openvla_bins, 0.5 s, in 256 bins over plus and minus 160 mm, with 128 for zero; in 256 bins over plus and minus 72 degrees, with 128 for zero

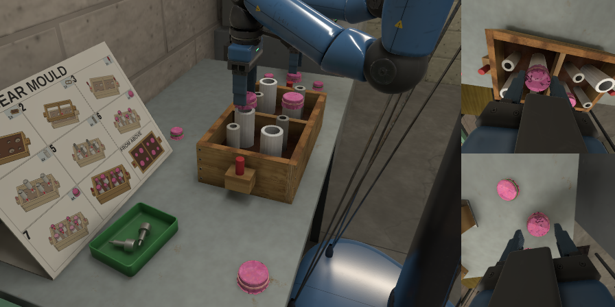R 229 -309 1375, 0 83 55, 35 -52 78, 65. L 32 -135 886, -1 83 56, 35 -52 78, 53. Base. Camera 555, 0 -83 -55

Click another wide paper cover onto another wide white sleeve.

128 128 128 128 128 128 176 128 132 130 128 129 127 144 128 128 128
